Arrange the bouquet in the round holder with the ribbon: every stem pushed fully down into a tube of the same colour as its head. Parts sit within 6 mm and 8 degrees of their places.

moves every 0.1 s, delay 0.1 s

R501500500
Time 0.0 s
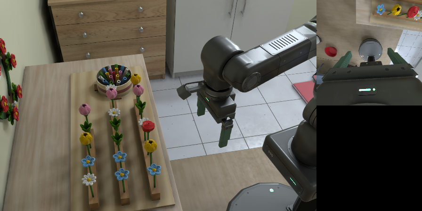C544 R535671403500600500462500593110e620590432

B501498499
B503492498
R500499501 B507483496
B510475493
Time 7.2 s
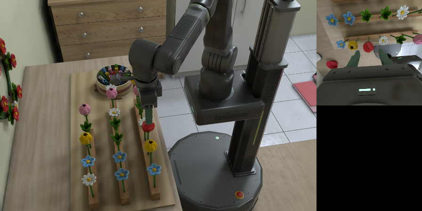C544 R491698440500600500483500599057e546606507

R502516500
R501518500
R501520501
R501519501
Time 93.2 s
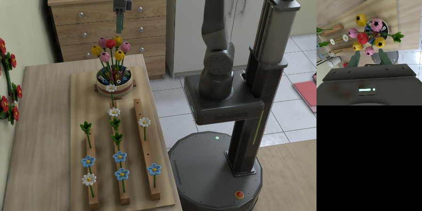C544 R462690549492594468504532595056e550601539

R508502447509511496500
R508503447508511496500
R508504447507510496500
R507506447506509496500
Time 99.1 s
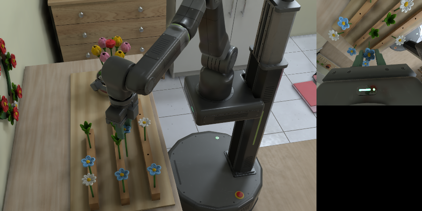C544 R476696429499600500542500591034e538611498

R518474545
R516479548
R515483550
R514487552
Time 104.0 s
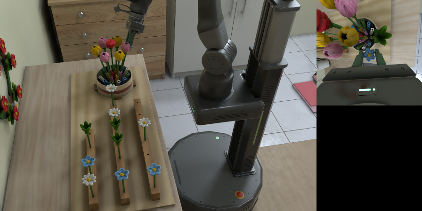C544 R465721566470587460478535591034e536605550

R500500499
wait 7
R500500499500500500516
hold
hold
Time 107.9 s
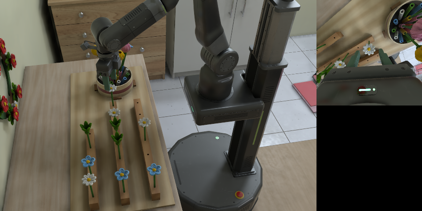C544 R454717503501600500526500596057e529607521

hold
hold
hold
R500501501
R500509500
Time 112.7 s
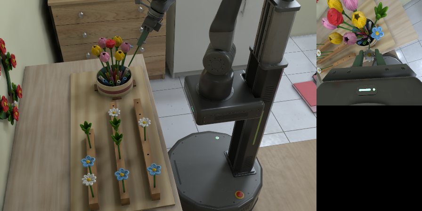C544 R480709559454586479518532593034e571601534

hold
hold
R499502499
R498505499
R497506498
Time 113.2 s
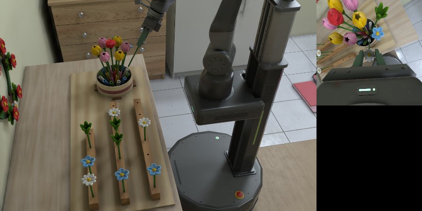C544 R480710559454586479518532593034e570601535

R497507498
R496508498
R495509498
R494512497
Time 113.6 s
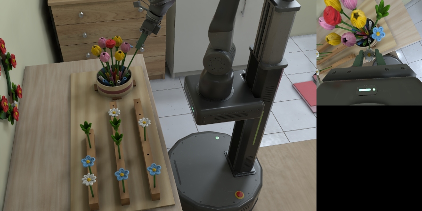C544 R478713558454586479518532593034e566601536

R492515496
R491516496500500499500
R492515496
R494512497
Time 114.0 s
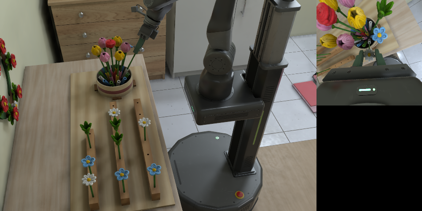C544 R475718557455586478518533593034e558601538

R495509497
hold
R498504499
hold
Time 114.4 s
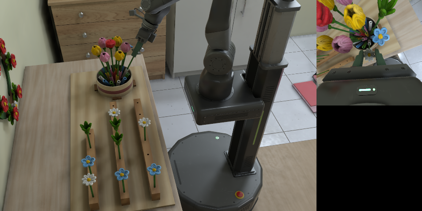C544 R474721556455587479518532593034e556601539

hold
R499500500500500500500
hold
hold
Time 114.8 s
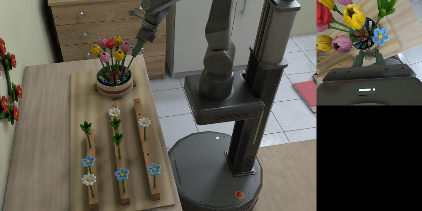C544 R474721556455586478518533593034e556601539

hold
R500500500
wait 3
R500500500500500500516
hold
hold
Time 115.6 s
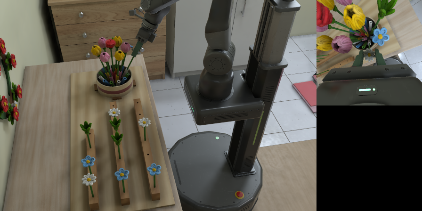C544 R474721557455586478518533593034e556601539

hold
hold
R503495500
R507487502
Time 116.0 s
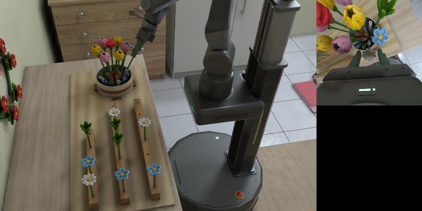C544 R474721557455586478518533593050e557601539

R511481504
R512479505500500500503
R511481498
R509486489501501499500
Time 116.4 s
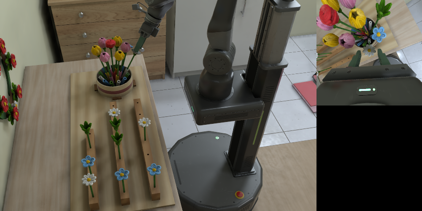C544 R478713558455586478518533593050e568601535

R508491474501503497500
R506494459501504495500
R504497450501505493500
R499498447501506493500
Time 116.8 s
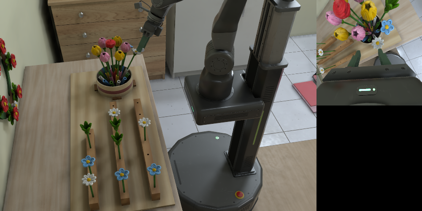C544 R482709545459589482524530592053e579602537

R495499446501506493500
R493500446501506493500
R491501446501505493500
R489501446501505493500
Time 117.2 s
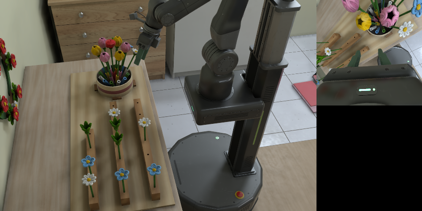C544 R480709522467594488535524590053e573601542

R487501447501506493500
R486500447501506493500
R486500447500506493500
R486501448500505493500
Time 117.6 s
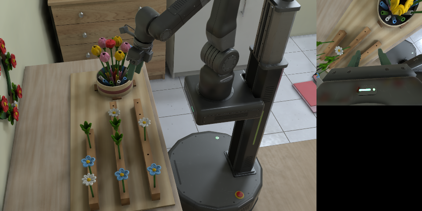C544 R475708500475597493545518588053e557601534

R486501448501505493500
R485500448501506493500
R486500448501506493500
R486501449501506492500
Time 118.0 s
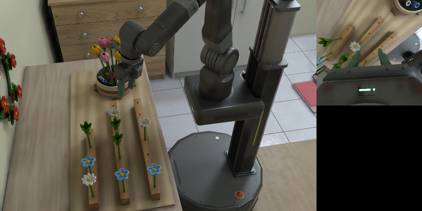C544 R468709477485599496554511584053e543604519

R488502451501506492500
R490503455501506493500
R494505465501505494500
R497507478500504495500
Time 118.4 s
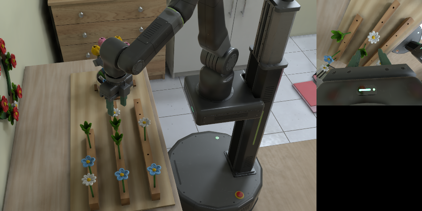C544 R463710456496600500562503578053e532611504

R500506489500502497500
hold
R501500501
hold
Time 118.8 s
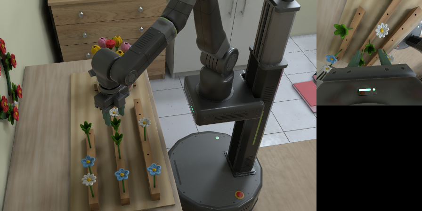C544 R463712452500600501564500577053e530612501

hold
hold
hold
R501498503
hold
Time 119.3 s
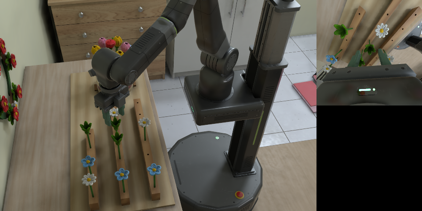C544 R463712452500600500564500577053e530612501

hold
hold
R501510501
R501521501
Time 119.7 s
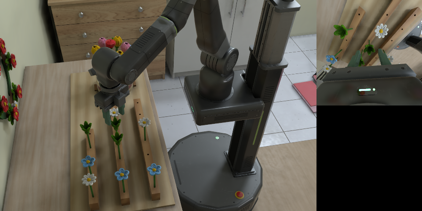C544 R463713452500600500564500577053e529612501

R501524501
R500518501
R501510501
R501503501
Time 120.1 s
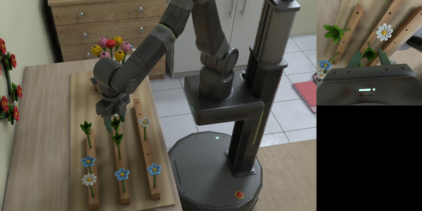C544 R463722452500600501564500577053e527614498

hold
R500499501499500500476
hold
hold
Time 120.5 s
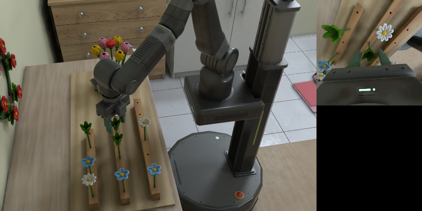C544 R463722452500600500564500577053e527614499

hold
hold
R501499501
hold
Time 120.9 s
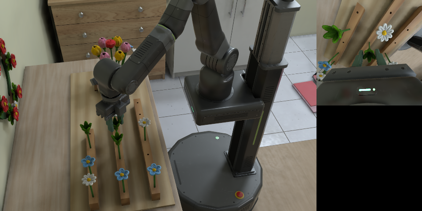C544 R463722452500600500564500577033e527614499

hold
hold
R501488501
R501477501500500500497
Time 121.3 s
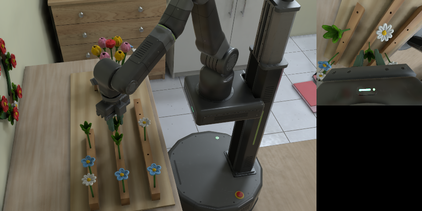C544 R463720452500600500564500577031e527614499

R501471502
R502472502
R505478505
R510486511
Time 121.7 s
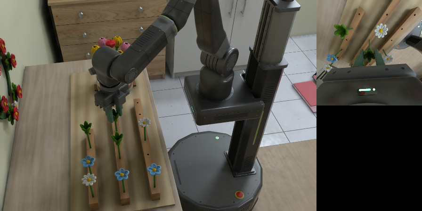C544 R464709453500600500564500577031e531611503

R517492523
R524495535
R527496544
R526496548500500501500
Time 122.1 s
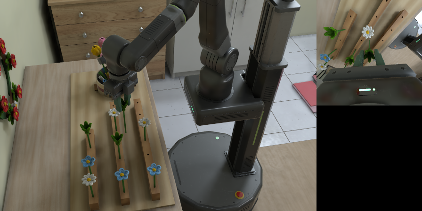C544 R473707466500600500564500577031e540606514

R523497551501500503500
R519497552501501505500
R515497552501500507500
R512496553501500508500
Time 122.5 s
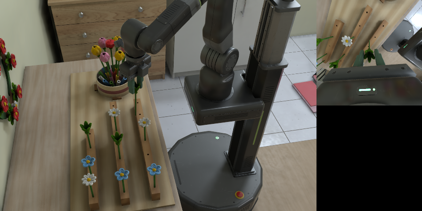C544 R481706488493600500564505577031e554601529

R510496554501500509500
R509496554502500510500
R507496554502500511500
R505496554502500512500
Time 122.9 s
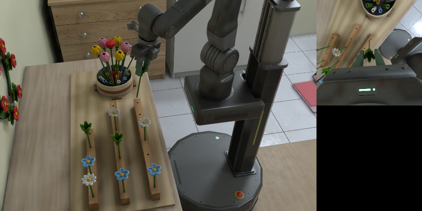C544 R485704511478598501563513577031e570601543

R504497554502501512500
R503498554501501513500
R502501550501500513500
R501503544502500512500
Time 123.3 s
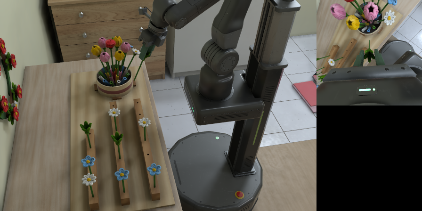C544 R486704534461592502560524577031e588604548

R498505531502500510500
R496506518502500508500
R496504507
R498502502
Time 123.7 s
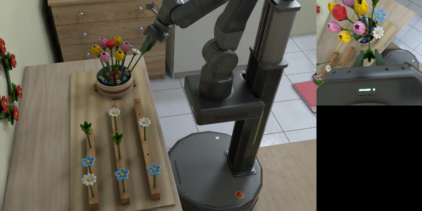C544 R486706543450587504556529577031e592605545

hold
hold
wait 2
R499500499
R498500498
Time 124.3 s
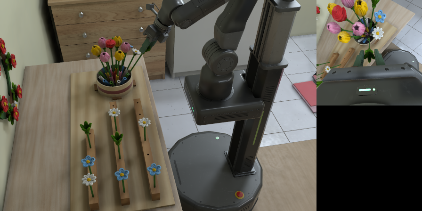C544 R485706543450587504557529577031e591605545

hold
hold
hold
R498503500
R496505501
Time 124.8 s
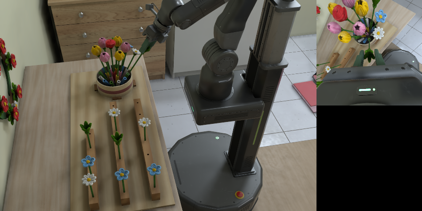C544 R485706543450587504557529577031e590605545

R495506501
R496507500499500501500
R496508500
R494509500
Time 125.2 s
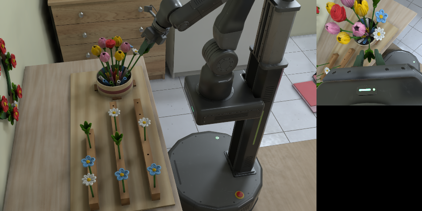C544 R483709543450586503556530577031e586604543

R492512500
R491514501
R490516501
R491515501
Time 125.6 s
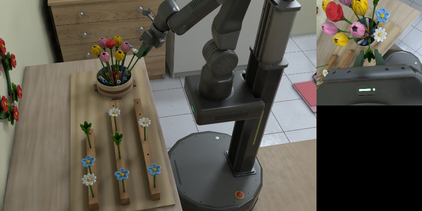C544 R481714543450586503556530577031e577602541

R493513500
R494510500
hold
hold
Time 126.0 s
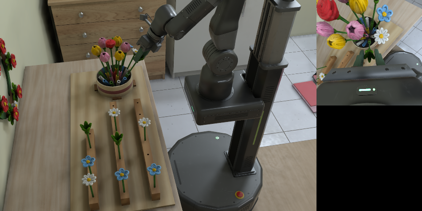C544 R478718543450586503556530577031e571601539

hold
R499500500
hold
hold
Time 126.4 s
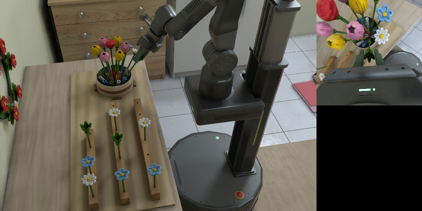C544 R478718543450586503556530577031e571601539

hold
R500500500
hold
hold
hold
R500500500500500500515
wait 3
